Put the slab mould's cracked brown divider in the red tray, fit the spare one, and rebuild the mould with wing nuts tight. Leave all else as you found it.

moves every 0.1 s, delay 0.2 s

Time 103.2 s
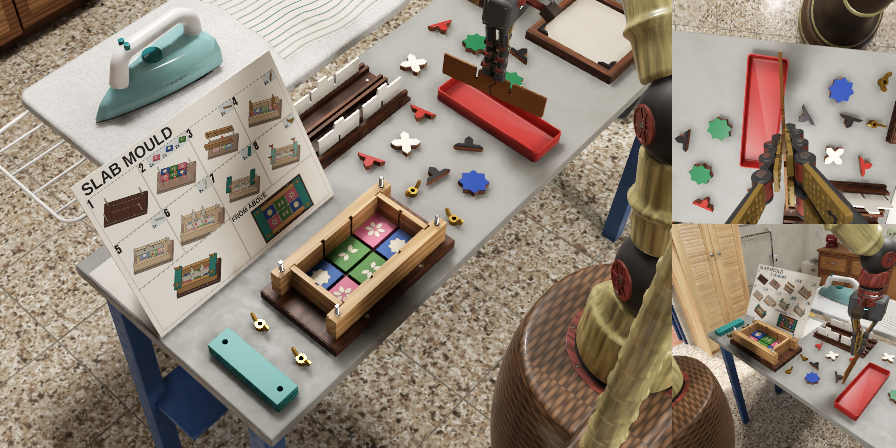C551 R576797585500600499437499423002e594670501

R504525504
R500516499
hold
hold
hold
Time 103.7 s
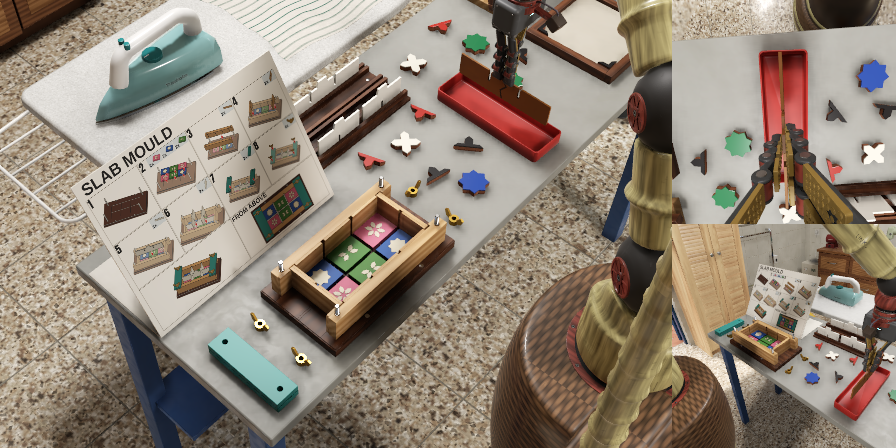C551 R580809590500600499430499429002e594676507

hold
hold
hold
R499498498
hold
R500498498
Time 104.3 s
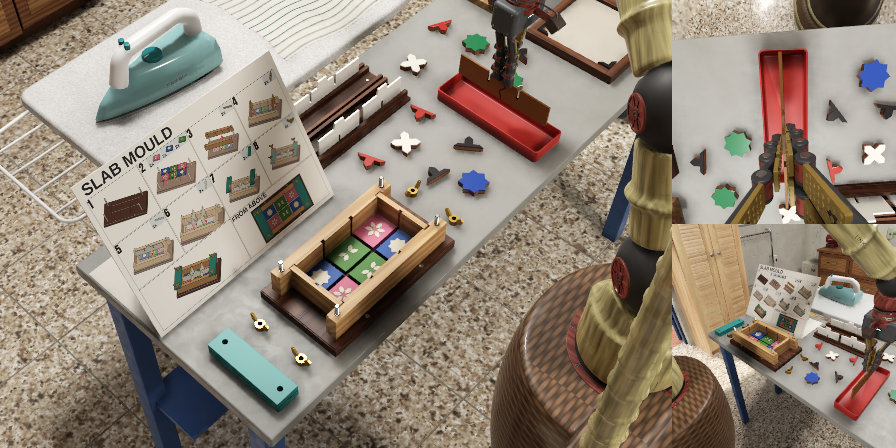C551 R580809590500600500430499429002e594675507

hold
hold
R501502499506501493500
R502507499513501487500
R501511498516501484500
R501512498515501484500
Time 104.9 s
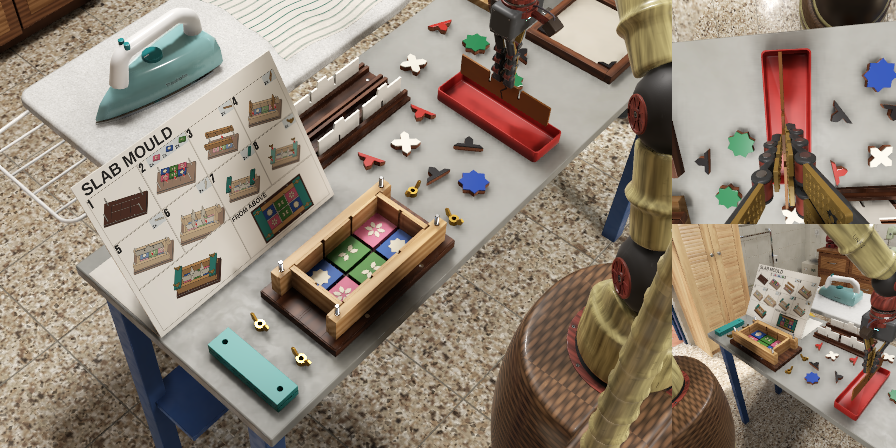C551 R580810590508599508430511430002e592674505

R499514497515500485500
R496515495515500485500
R493515492516500485500
R492515492516500484500
R492517491516500484500
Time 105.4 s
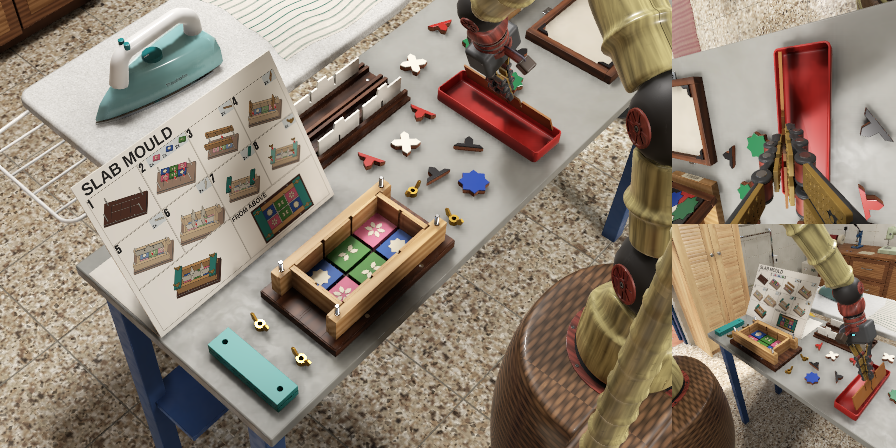C551 R579818588534588533437547438002e581679500

R493517492515500486500
R495514495510499491500
R498510497
R500504499
R501502498
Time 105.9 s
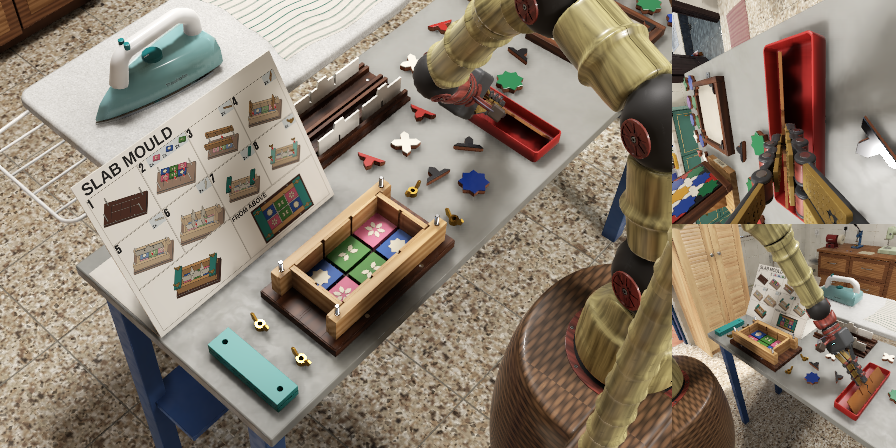C551 R576826586549572549449570449002e572690498

hold
hold
R500498499500500500500
hold
hold
hold
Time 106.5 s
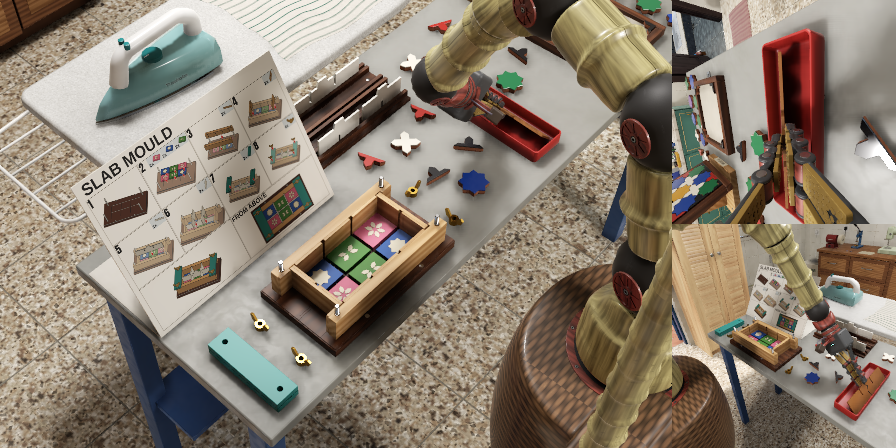C551 R576827586550571550450570450002e571692498

hold
R501499499500500500510
R500499499500500500509
hold
hold
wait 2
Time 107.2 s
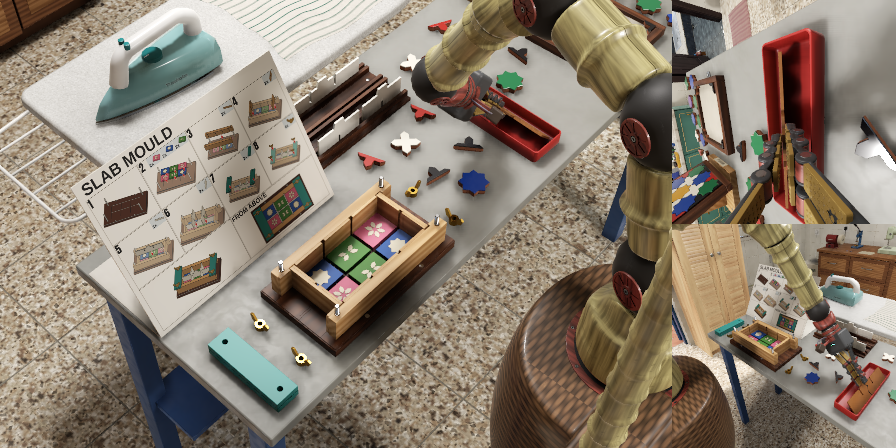C551 R576827586550571550449570450006e571692498

R500498498
R498499495
R494499491500500501500
R492494489
R491486489498500502500
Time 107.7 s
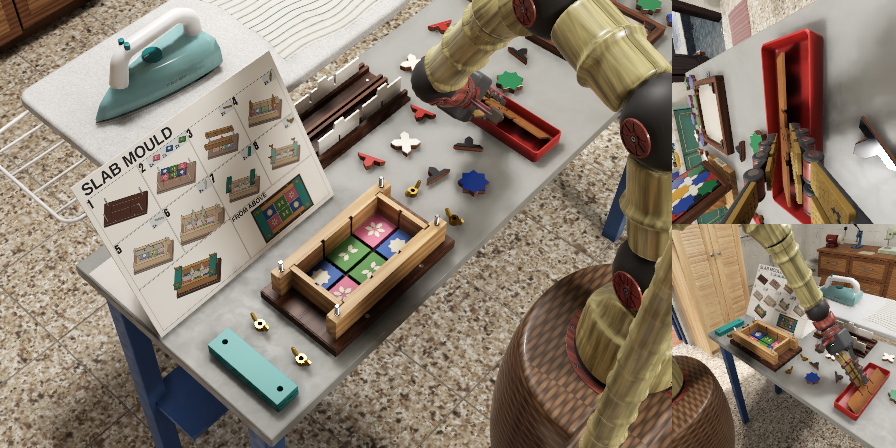C551 R576827586549571550449570450015e571692498

R490477488489500510500
R490472489481500518505
R497473497479500521500
R504479503480500521500
R506482507480500521500
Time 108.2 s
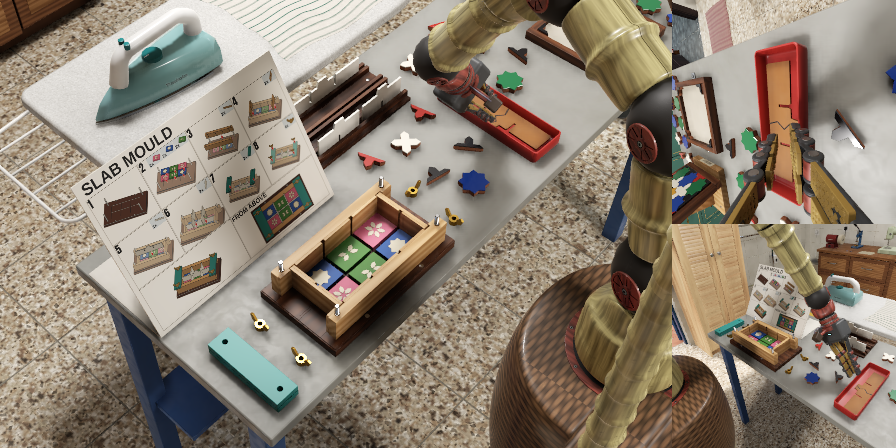C551 R570818579536586536439551439015e578677495

R507482508479500521500
R505482508480499521504
R493486508486494515500
R477493507494486506500
R458497507499477501500
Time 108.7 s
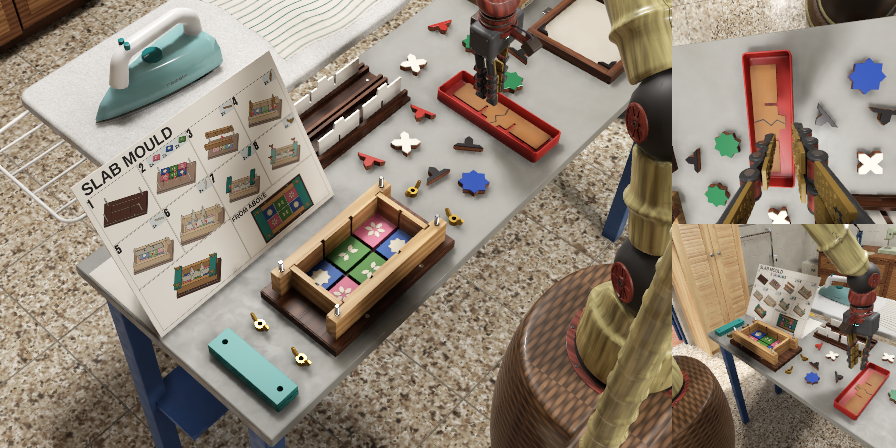C551 R573810583506600505430508429023e589672502

R445498509501470500500
R439497512501465500500
R439498512500464501500
R439497512500464501500
R438497512501464501500
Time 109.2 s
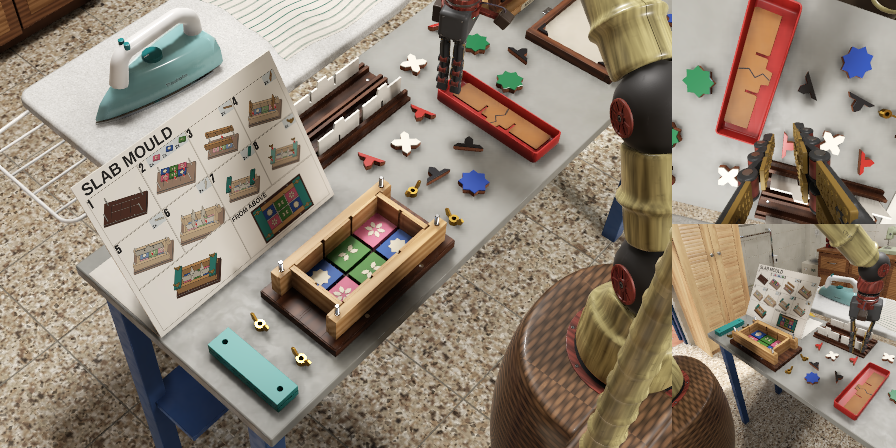C551 R551809588501600500466500406024e580678508

R437497512501463501500
R437497511501464501500
R438497512501464501500
R440498511501465501500
R449501509500469501500
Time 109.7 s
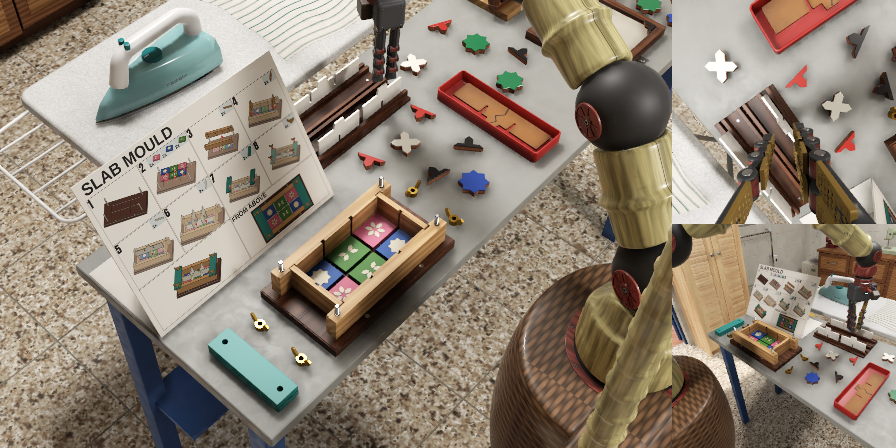C551 R518808595501600500532500405024e563690513

R461505507500474501500
R477511504501484501500
R489516502
R497512499
hold
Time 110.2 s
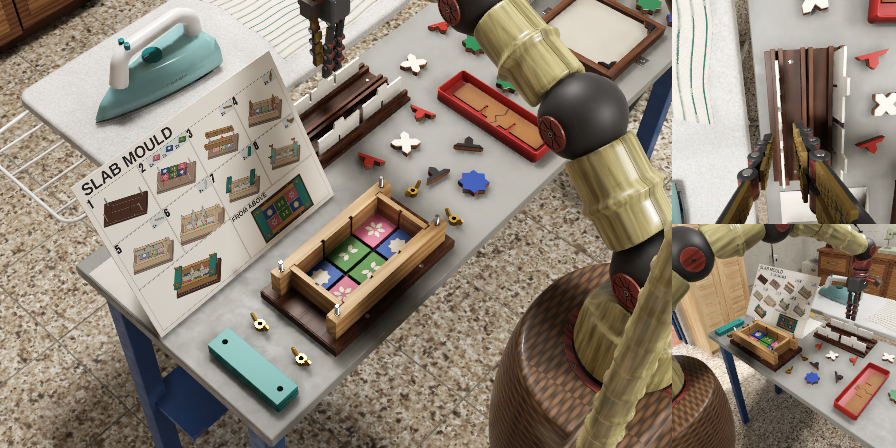C551 R494811600501600499574499432024e550707518

hold
R501498499
hold
R500502499
R500510499
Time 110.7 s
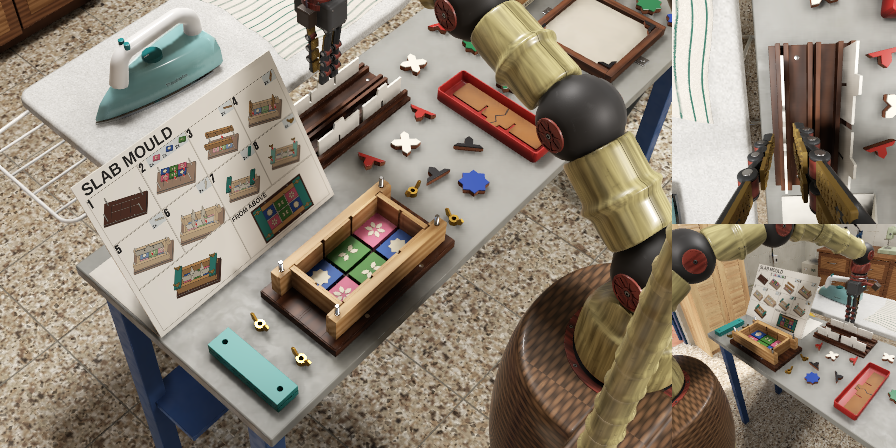C551 R493814601500600500574500433024e549709518

R501518499
R501521499
R501519499
R501518498
R501514498500501500476
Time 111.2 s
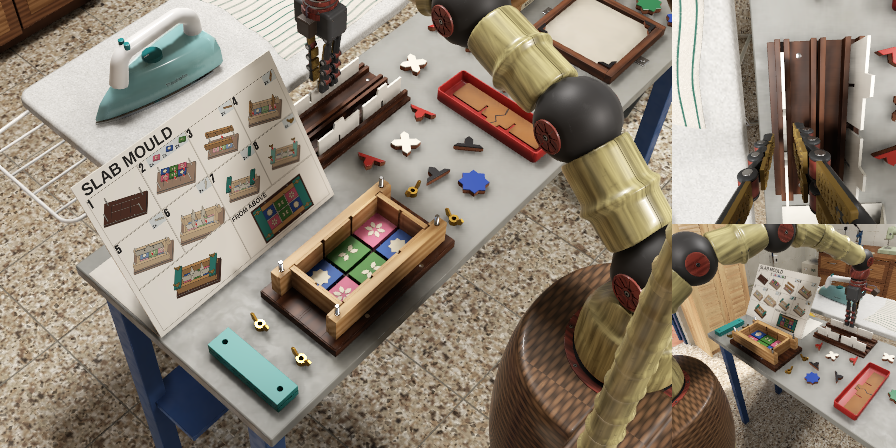C551 R493821601500600500574500432024e548713519

R501506498
hold
R501498498
hold
hold
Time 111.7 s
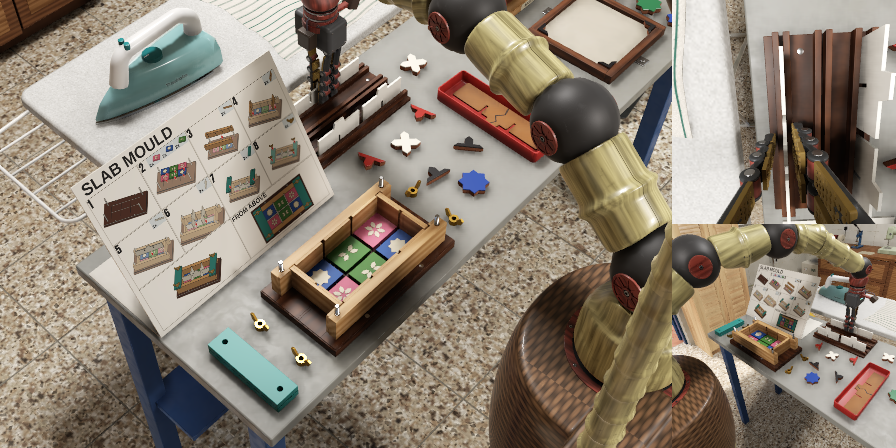C551 R493828601500600500573500432017e548717520

hold
hold
hold
hold
R500494499
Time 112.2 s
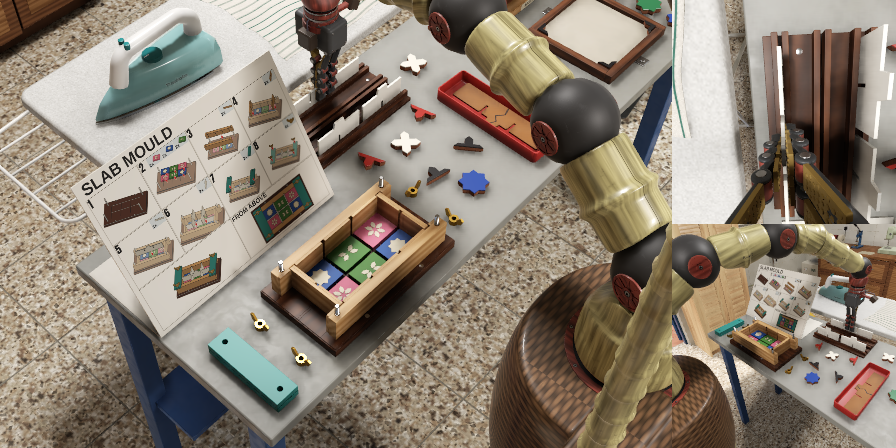C551 R493828601500600500573499432003e548717520

R500487499
R500476499
R500466499
R501459497
R505456494
